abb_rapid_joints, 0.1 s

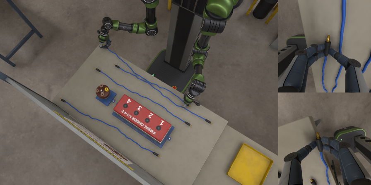R joints 50 -8 123 -157 83 -35, 346 -475 836, -2 0 -100, -98 20 2, 12, tips 0 -29 144, 12 0 145, -12 1 144. L joints 24 -11 126 -161 81 -28, 411 333 835, -3 1 -100, 99 -12 -3, 8, tips 0 18 143, 12 -7 146, -12 -6 145. Torso joints 586. Base. Camera 901 351 2313, -23 -23 -95, -57 82 -6
T_ROB_R: MoveAbsJ [50.2,-7.8,122.6,-156.7,83.2,-35.0], vmax, fine, tool0;
T_ROB_R: g_MoveTo 12.2;
T_ROB_R: Set_thumb [0.0,-28.7,144.2];
T_ROB_R: Set_index [11.5,-0.1,145.2];
T_ROB_R: Set_middle [-11.5,1.2,144.3];
T_ROB_L: MoveAbsJ [24.2,-11.1,125.6,-161.1,80.8,-28.5], vmax, fine, tool0;
T_ROB_L: g_MoveTo 7.9;
T_ROB_L: Set_thumb [0.0,18.1,143.4];
T_ROB_L: Set_index [11.5,-7.4,145.6];
T_ROB_L: Set_middle [-11.5,-6.4,145.4];
Set_torso [586.0];
Set_base [0.0,0.0,0.0];

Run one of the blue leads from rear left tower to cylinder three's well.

T_ROB_R: MoveAbsJ [50.1,-7.7,122.4,-156.8,83.3,-35.0], vmax, fine, tool0;
T_ROB_R: g_MoveTo 0.4;
T_ROB_R: Set_thumb [0.0,-19.7,143.2];
T_ROB_R: Set_index [11.5,-8.1,142.2];
T_ROB_R: Set_middle [-11.5,-2.3,143.2];
T_ROB_L: MoveAbsJ [24.3,-11.3,125.1,-161.0,80.5,-28.6], vmax, fine, tool0;
T_ROB_L: g_MoveTo 0.1;
T_ROB_L: Set_thumb [0.0,-11.7,127.5];
T_ROB_L: Set_index [11.5,16.8,132.5];
T_ROB_L: Set_middle [-11.5,16.7,132.3];
